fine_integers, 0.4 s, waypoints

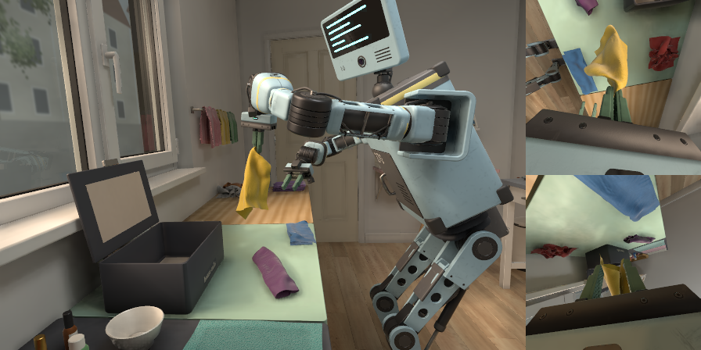R 447 -76 168, 38 76 -53, -89 45 0, 37. L 544 84 330, 12 -14 -98, 92 -34 17, 3. Base. Camera 396 1146 389, 12 -98 -14, -99 -12 -5
44702,-7601,16845,-11580,18663,6385,3688,54385,8408,33020,24314,16777,338,268,0,0,0

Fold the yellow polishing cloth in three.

44758,-6430,16952,-11173,18393,6405,4388,54536,8173,33583,22351,19344,634,263,-1,15,0
